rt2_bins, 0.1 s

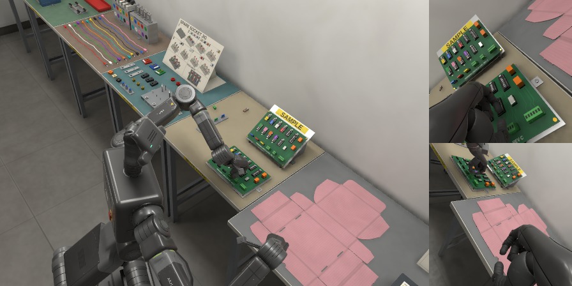R 412 -401 152, 0 0 -100, 71 71 0, 5, tips 18 32 107, 18 61 108, 7 44 75, -10 40 66, -21 39 59. L 510 50 42, 0 0 -100, -95 -32 0, 4, tips 18 -33 106, 18 -61 108, 7 -43 74, -10 -40 64, -21 -39 58. Base. Camera -55 -916 1346, 29 65 -70, 93 -36 5

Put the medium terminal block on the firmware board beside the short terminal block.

0 128 128 128 128 128 128 240 128 128 128 128 128 128 128 128 128 128 128 128 128 128 128 131 149 128 128 128 127 232 128 128 128 128 128 128 128 128 128 128 128 128 128 128 129 128 128 128
